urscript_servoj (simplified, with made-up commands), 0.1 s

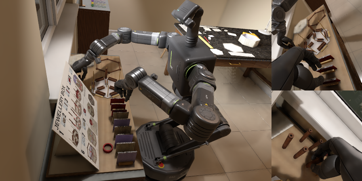R joints 94 25 -82 83 55 -70 51, 650 -69 72, 0 0 -100, 99 17 0, 6, tips 15 36 124, 24 58 125, 6 56 126, -10 41 61, -21 40 55. L joints 112 65 -93 120 112 -59 -23, 419 174 137, 0 0 -100, -26 97 0, 20, tips 15 -29 124, 23 -64 125, 6 -64 125, -10 -40 66, -22 -40 60. Torso joints 170. Base. Camera 585 923 775, -22 -76 -61, -98 17 14
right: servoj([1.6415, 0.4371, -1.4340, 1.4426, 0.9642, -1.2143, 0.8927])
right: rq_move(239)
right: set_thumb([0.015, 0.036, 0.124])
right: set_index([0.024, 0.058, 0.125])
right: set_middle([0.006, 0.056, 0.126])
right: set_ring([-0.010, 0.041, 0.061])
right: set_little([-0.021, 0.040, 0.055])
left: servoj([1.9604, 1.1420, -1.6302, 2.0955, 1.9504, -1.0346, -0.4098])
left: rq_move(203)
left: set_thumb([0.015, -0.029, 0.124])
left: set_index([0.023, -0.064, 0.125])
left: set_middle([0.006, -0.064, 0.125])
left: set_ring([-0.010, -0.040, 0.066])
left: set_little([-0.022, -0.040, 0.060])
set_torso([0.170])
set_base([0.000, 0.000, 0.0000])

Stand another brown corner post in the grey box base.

right: servoj([1.7195, 0.4427, -1.4223, 1.4564, 1.0323, -1.2683, 0.8782])
right: rq_move(255)
right: set_thumb([0.015, 0.042, 0.123])
right: set_index([0.023, 0.056, 0.125])
right: set_middle([0.006, 0.053, 0.124])
left: servoj([1.9643, 1.1431, -1.6279, 2.0975, 1.9519, -1.0371, -0.4077])
left: set_ring([-0.010, -0.040, 0.065])
left: set_little([-0.021, -0.040, 0.059])
set_torso([0.169])
set_base([0.000, 0.000, 0.0001])
